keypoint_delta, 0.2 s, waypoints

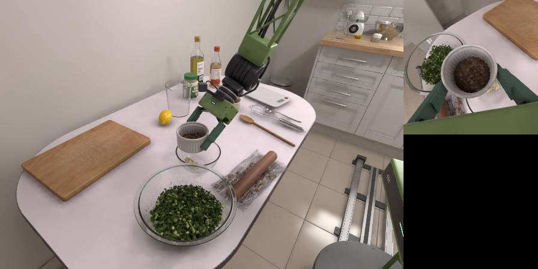R -9 388 547, -58 70 -41, -57 0 82, 91. Base. Camera 545, 2 57 82, 100 -3 0

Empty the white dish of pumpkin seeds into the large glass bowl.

R501500502494498506505498491 B504525530
